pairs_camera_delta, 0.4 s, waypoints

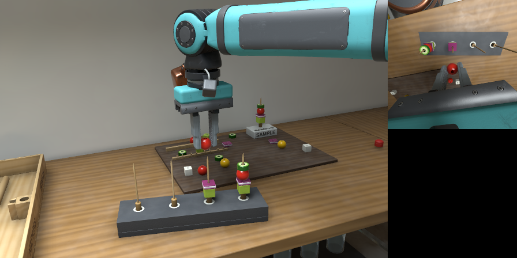R 24 26 717, 5 94 33, -94 15 -31, 25. Base. Camera 419, -5 -95 -32

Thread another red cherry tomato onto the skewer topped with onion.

position x=+3 y=+1 z=-34 rotation rx=-0.7 ry=-1.7 rz=-0.5 grip=-1 | base forward=+0 left=+0 turn_left=+0.0
